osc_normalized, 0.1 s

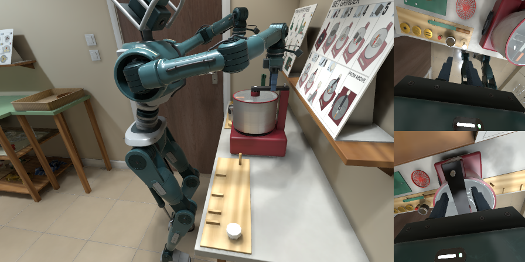R 538 -18 299, 0 0 -100, -13 -99 0, 54. L 420 246 375, -2 1 -100, -12 -99 -1, 32. Base. Camera 306 -905 551, -11 88 -45, 99 8 -7

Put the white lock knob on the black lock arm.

[-0.001, 0.001, 0.087, 0.000, 0.000, 0.000, 0.02, 0.000, 0.000, 0.000, 0.000, 0.000, 0.000, 0.42, 0.000, 0.000, 0.000]
